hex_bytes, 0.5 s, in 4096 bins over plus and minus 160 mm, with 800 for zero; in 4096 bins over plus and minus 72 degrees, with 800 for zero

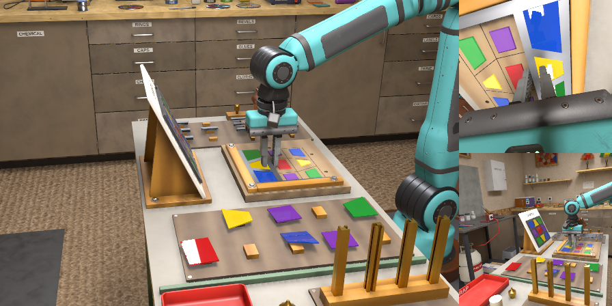R 101 555 1193, 0 100 0, -98 0 -20, 15. Camera 571, 1 41 91, 100 -1 0

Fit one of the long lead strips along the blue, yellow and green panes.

7FE7DF7C27FD7FC801D62
